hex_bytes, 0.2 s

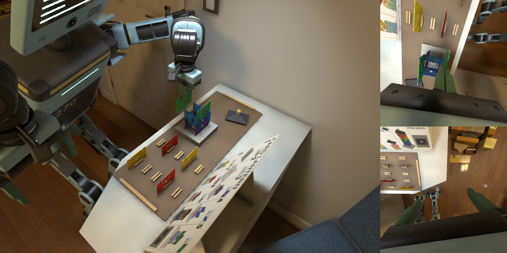R -273 415 264, 0 100 0, -43 0 -90, 110. L -7 560 694, 0 100 0, -77 0 64, 1. Base. Camera 757, 2 72 69, 100 -3 0

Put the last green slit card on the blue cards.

8008008008008008000006AD7B3841800800800FF9800800800
